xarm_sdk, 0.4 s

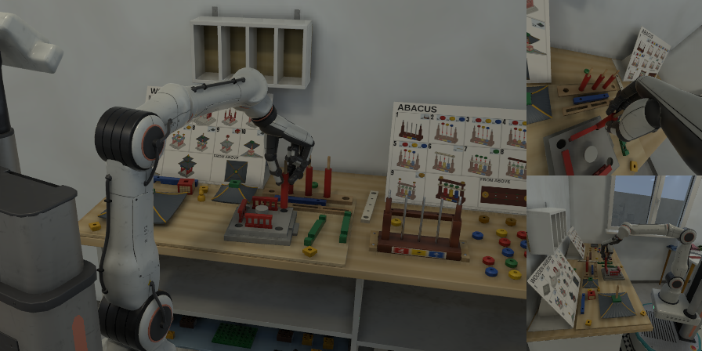R 628 -20 139, -1 1 -100, 88 -47 -1, 9, tips 21 52 176, 34 84 178, 9 81 177, -15 61 79, -31 59 72. Base. Camera -636 -694 751, 79 46 -39, 51 -86 1
arm.set_servo_cartesian([628.0, -19.7, 139.3, -179.3, -0.4, 62.0])
arm.set_gripper_position(58)
arm.move_thumb(21.4, 51.5, 176.3)
arm.move_index(34.3, 83.6, 177.7)
arm.move_middle(9.1, 80.9, 177.1)
arm.move_ring(-14.5, 60.7, 79.3)
arm.move_little(-31.3, 59.5, 72.1)
base.move(0.0, 0.0, 0.0)

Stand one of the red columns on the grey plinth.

arm.set_servo_cartesian([627.5, -20.6, 132.1, -179.4, -0.4, 62.1])
arm.set_gripper_position(0)
arm.move_thumb(22.7, 63.8, 172.8)
arm.move_index(32.3, 76.4, 175.5)
arm.move_middle(8.9, 75.7, 175.0)
arm.move_ring(-14.5, 60.7, 79.2)
arm.move_little(-30.6, 59.3, 72.3)
